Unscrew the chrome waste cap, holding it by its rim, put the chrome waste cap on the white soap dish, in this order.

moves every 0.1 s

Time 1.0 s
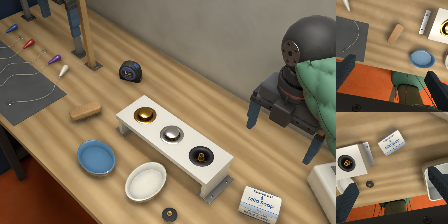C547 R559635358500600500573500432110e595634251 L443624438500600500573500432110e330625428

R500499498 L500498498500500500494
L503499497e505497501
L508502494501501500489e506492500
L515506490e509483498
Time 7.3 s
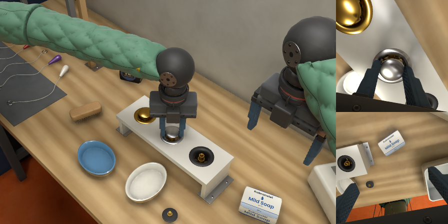C547 R559635358500600500573500432110e595634251 L510682403500600500599500510036e388618434

L499498500501443500500e505489496
L499498500501445500500
L499498500501444500500e505488495
L499498500500444499500
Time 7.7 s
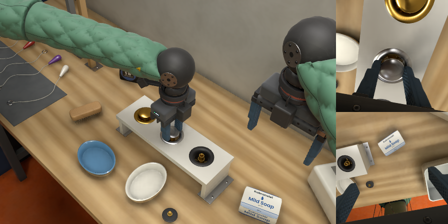C547 R559635358500600500573500432110e595634251 L510682403500600500561500580036e388613432

L499498500500444499500e505488495
L499498500501445500500
L499498500501446500500e507487494
L499498500500446500500
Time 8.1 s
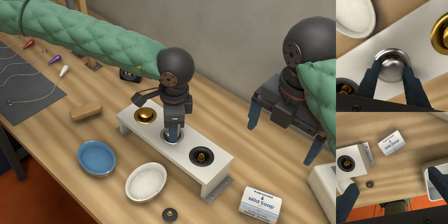C547 R559635358500600500573500432110e595634251 L510682403500600500484500599036e388607430

L499499500501444500500e507486493
L499499500501445500500
L499499500500445500500e508485492
L499499500500446500500
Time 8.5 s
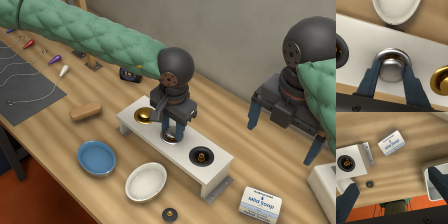C547 R559635358500600500573500432110e595634251 L510682403500600500418500557036e388599427

L499499500501446500500e509484490
L499499500501445500500
L499499499500444500500e510482489
L499499500500445500500
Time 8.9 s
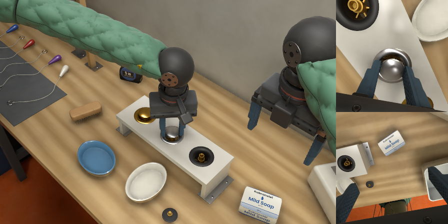C547 R559635358500600500573500432110e595634251 L510682403500600500402500480036e389591422

L499499499500444500500
L499498500500448500500e512483487
L499497500500459500500
L499496500501473500500
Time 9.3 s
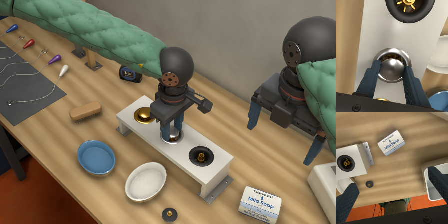C547 R559635358500600500573500432110e595634251 L510682403500600500435500424036e391582416

L499496500501487500500
L499496500500495500500
hold
hold
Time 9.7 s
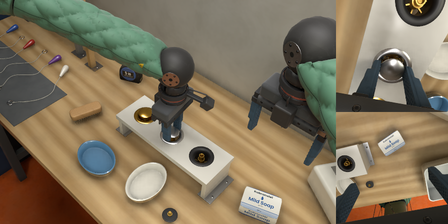C547 R559635358500600500573500432110e595633251 L510682403500600500442500419036e392581415

L500498500501501500511
L500499500501502500500
L499500499500509500500
L499500499500519500500
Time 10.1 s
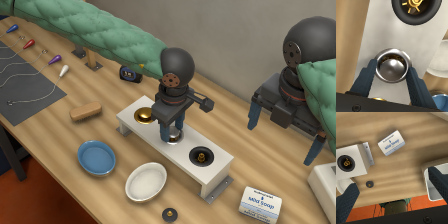C547 R559635358500600500573500432110e595633251 L510682403500600500435500424047e392581415

L499499500500534500500
L499499500500547500500
L499499500500553500500e502526516
L499499499500554500500
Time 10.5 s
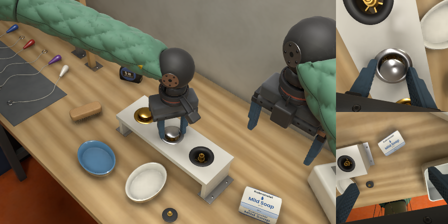C547 R559635358500600500573500432110e595634250 L510682403500600500402500482047e390589421

L499498499500555500500
L499499499500554500500e503524512
L499499499500554500500
L499499500500554500500e504521510
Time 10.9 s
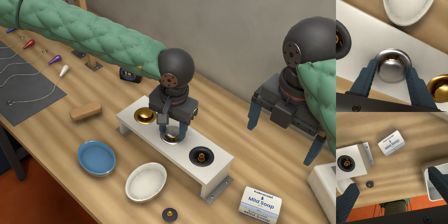C547 R559635358500600500573500432110e595634251 L510682403500600500418500558047e389598426

L499498500500554500500
L499499499500555500500
L499499499500555500500e505521509
L499499499500555500500
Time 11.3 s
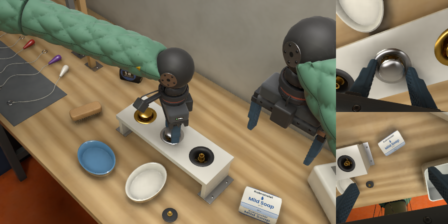C547 R559635358500600500573500432110e595634251 L510682403500600500484500599047e388605429

L499499499500554500500e506518507
L499499499500555500500
L500498499500555500500e506518506
L499499500500554500500
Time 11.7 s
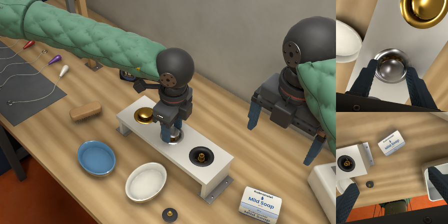C547 R559635358500600500573500432110e595634250 L510682403500600500559500580047e388611432

L499499500500554500500e506517505
L499499499500555501500
L500498499500555500500e506516505
L499499499500556500500
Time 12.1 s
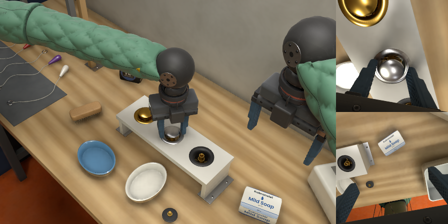C547 R559635358500600500573500432110e595634251 L510682403500600500599500513047e388617434

L499499499500555500500e506515504
L499499499500555500500
L499498499500554500500e506513503
L499499499500552500500
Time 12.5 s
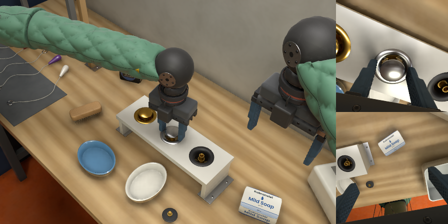C547 R559635358500600500573500432110e595634251 L510682403500600500579500438047e388622435

L500498499500541500500
L500499500500527500500
L499499500500513500500
L499499499
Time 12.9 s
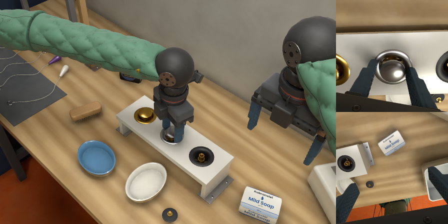C547 R559635358500600500573500432110e595634251 L510682403500600500553500415047e388625436

hold
L499498499501500500484
hold
L500498499500500500500
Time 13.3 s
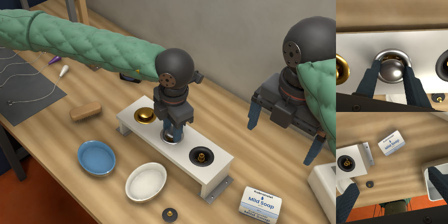C547 R559635358500600500573500432110e595634251 L510682403500600500553500415036e388625436

hold
L500499500500498500500
L499498500500492500494e505498499
L499498500500482500500
